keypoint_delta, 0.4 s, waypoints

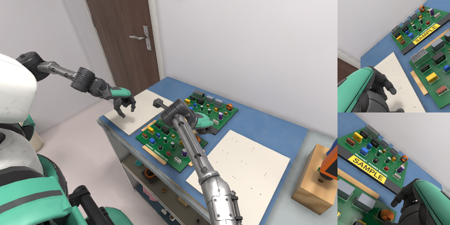R 57 487 431, 2 100 2, 72 -3 70, 16, tips 15 26 124, 15 69 125, 6 43 71, -10 40 63, -22 40 57. L -215 435 538, -1 100 0, -69 -1 -73, 17, tips 15 -25 124, 15 -70 125, 7 -43 74, -10 -40 66, -21 -39 60. Base. Camera 551, -6 64 76, 100 10 0

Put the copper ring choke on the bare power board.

R476484476501499495493501491t500500500i500499500m500500502r500500503l500500502 L500500500503500503497500497t500500500i500500500m500500500l500500500 B500500500
